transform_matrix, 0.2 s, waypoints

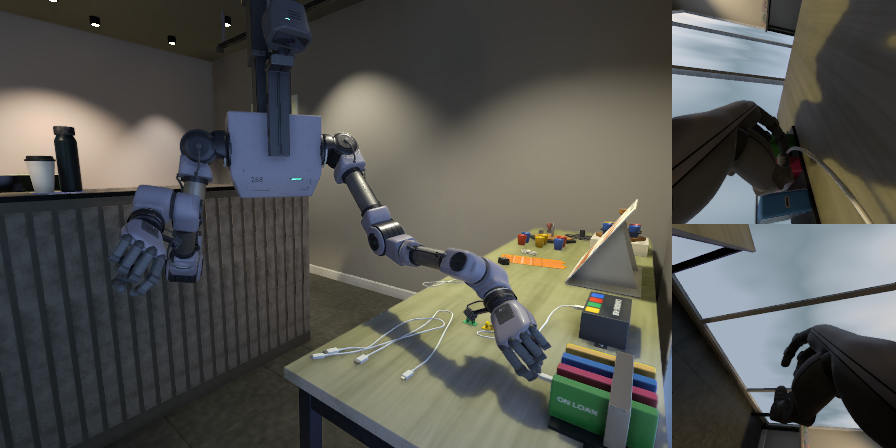R 505 -349 1028, 46 -50 -73, 84 51 18, 16, tips 16 25 108, 23 68 109, 5 44 74, -11 40 66, -27 38 59. L 732 351 859, 62 34 -70, -58 80 -13, 0, tips 16 -38 107, 21 -50 108, 5 -45 63, -12 -43 55, -28 -40 51. Base. Camera 1140 -195 1239, -93 33 -16, 34 94 0
right matrix: -0.287 0.841 0.458 0.505 0.697 0.512 -0.502 -0.349 -0.657 0.175 -0.733 1.028; gripper: 0.016; thumb: 0.016 0.025 0.108; index: 0.023 0.068 0.109; middle: 0.005 0.044 0.074; ring: -0.011 0.040 0.066; little: -0.027 0.038 0.059
left matrix: -0.523 -0.581 0.624 0.732 -0.487 0.804 0.340 0.351 -0.699 -0.126 -0.704 0.859; gripper: 0.000; thumb: 0.016 -0.038 0.107; index: 0.021 -0.050 0.108; middle: 0.005 -0.045 0.063; ring: -0.012 -0.043 0.055; little: -0.028 -0.040 0.051
base: 0.000 0.000 0.000

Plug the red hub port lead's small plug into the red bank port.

right matrix: -0.285 0.840 0.461 0.509 0.698 0.511 -0.501 -0.346 -0.657 0.180 -0.733 1.030; gripper: 0.015; thumb: 0.015 0.024 0.108; index: 0.023 0.067 0.110; middle: 0.005 0.043 0.075; little: -0.027 0.038 0.060
left matrix: -0.516 -0.581 0.630 0.741 -0.486 0.804 0.343 0.357 -0.706 -0.128 -0.697 0.865; thumb: 0.019 -0.059 0.096; index: 0.020 -0.031 0.095; middle: 0.005 -0.044 0.063; ring: -0.012 -0.043 0.056; little: -0.027 -0.039 0.052
